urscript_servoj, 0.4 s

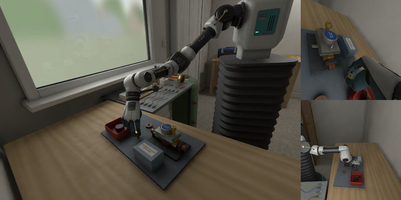R joints 27 43 58 59 -61 -37, 504 -556 43, 0 0 -100, 98 19 0, 9, tips 15 34 124, 24 57 125, 7 60 125, -10 41 60, -21 40 55. Torso joints 395. Base. Camera 962 -325 412, -87 -30 -40, -29 95 -8
servoj([0.4686, 0.7440, 1.0118, 1.0214, -1.0569, -0.6535])
rq_move(231)
set_thumb([0.015, 0.034, 0.124])
set_index([0.024, 0.057, 0.125])
set_middle([0.007, 0.060, 0.125])
set_ring([-0.010, 0.041, 0.060])
set_little([-0.021, 0.040, 0.055])
set_torso([0.395])
set_base([0.000, 0.000, 0.0000])

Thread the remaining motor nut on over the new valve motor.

servoj([0.4593, 0.7623, 1.0552, 1.0244, -1.0792, -0.6203])
rq_move(255)
set_thumb([0.017, 0.054, 0.117])
set_index([0.022, 0.047, 0.122])
set_middle([0.006, 0.050, 0.121])
set_ring([-0.010, 0.042, 0.057])
set_little([-0.021, 0.040, 0.053])
